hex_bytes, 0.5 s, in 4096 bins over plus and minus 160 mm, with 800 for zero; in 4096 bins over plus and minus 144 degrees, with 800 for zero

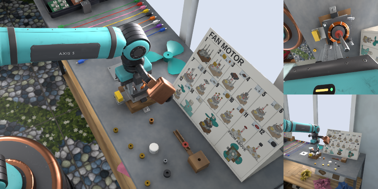R -26 813 608, 0 100 0, 87 0 49, 19. Camera 926, 0 81 58, 100 0 0

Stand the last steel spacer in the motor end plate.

7977F5661800800800D42
